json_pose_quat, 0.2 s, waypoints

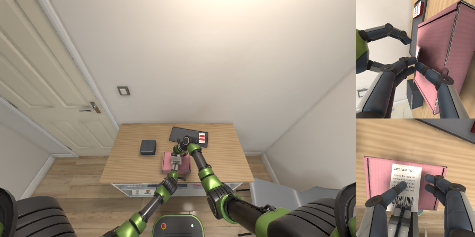R 552 -17 126, 17 -2 -98, 19 -98 6, 36, tips 0 -27 145, 12 26 147, -12 26 147. L 481 7 119, 92 -18 -34, -34 2 -94, 0, tips 0 6 144, 12 -5 146, -12 -6 146. Base. Camera 112 0 1032, 67 -1 -75, -1 -100 0
{"right": {"position": [0.552, -0.017, 0.126], "rotation": [0.020, 0.992, 0.095, 0.085], "gripper": 0.036, "thumb": [0.000, -0.027, 0.145], "index": [0.012, 0.026, 0.147], "middle": [-0.012, 0.026, 0.147]}, "left": {"position": [0.481, 0.007, 0.119], "rotation": [0.354, -0.535, 0.620, -0.451], "gripper": 0.000, "thumb": [0.000, 0.006, 0.144], "index": [0.012, -0.005, 0.146], "middle": [-0.012, -0.006, 0.146]}, "base": [0.000, 0.000, 0.000]}

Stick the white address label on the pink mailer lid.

{"right": {"position": [0.549, -0.006, 0.120], "rotation": [0.020, 0.991, 0.096, 0.085]}, "left": {"position": [0.480, 0.007, 0.114], "rotation": [0.335, -0.549, 0.631, -0.435], "thumb": [0.000, -0.003, 0.140], "index": [0.012, 0.009, 0.139], "middle": [-0.012, 0.006, 0.140]}}
